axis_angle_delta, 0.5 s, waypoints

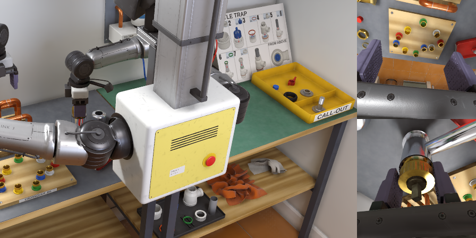R 438 84 115, 0 0 -100, -93 36 0, 46. L 430 359 277, 0 0 -100, 0 -100 0, 94. Camera -998 779 1172, 65 -51 -56, -56 -82 11

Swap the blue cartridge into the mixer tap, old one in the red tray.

right position: 0.0 0.0 0.0; rotation: 0.00 0.00 1.00 6.0; gripper: 5.6
left position: 0.0 0.0 0.0
